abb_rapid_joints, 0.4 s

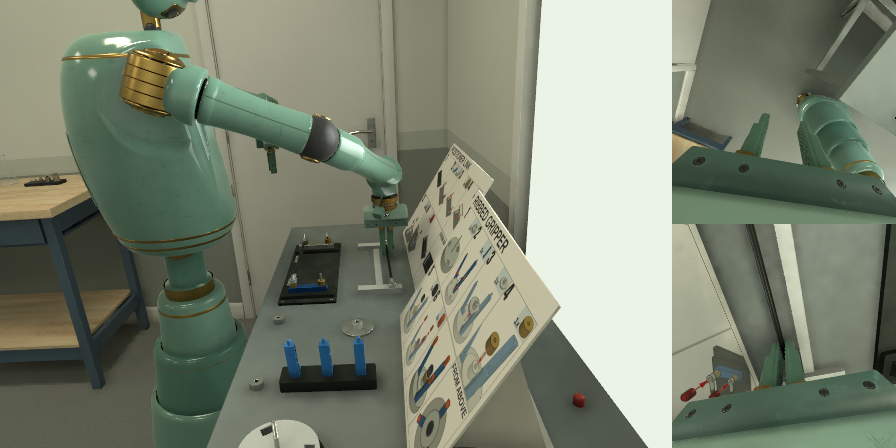R joints 69 7 -102 48 -120 75 -48, 520 -89 22, 0 0 -100, -95 30 0, 6. L joints 54 90 -75 123 101 -84 59, 301 422 172, 0 0 -100, 0 -100 0, 40. Torso joints 463. Base. Camera 126 -1168 508, 22 92 -33, 96 -26 -8
T_ROB_R: MoveAbsJ [68.8,7.0,-102.2,48.0,-119.9,75.0,-47.7], vmax, fine, tool0;
T_ROB_R: g_MoveTo 5.8;
T_ROB_L: MoveAbsJ [54.2,89.8,-74.9,122.8,100.9,-83.9,59.3], vmax, fine, tool0;
T_ROB_L: g_MoveTo 40.2;
Set_torso [463.1];
Set_base [0.0,0.0,0.0];

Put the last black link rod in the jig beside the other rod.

T_ROB_R: MoveAbsJ [73.9,13.2,-102.3,65.5,-123.6,80.4,-38.9], vmax, fine, tool0;
T_ROB_R: g_MoveTo 0.0;
T_ROB_L: MoveAbsJ [54.3,90.0,-74.7,123.0,101.2,-84.1,59.4], vmax, fine, tool0;
Set_torso [461.4];
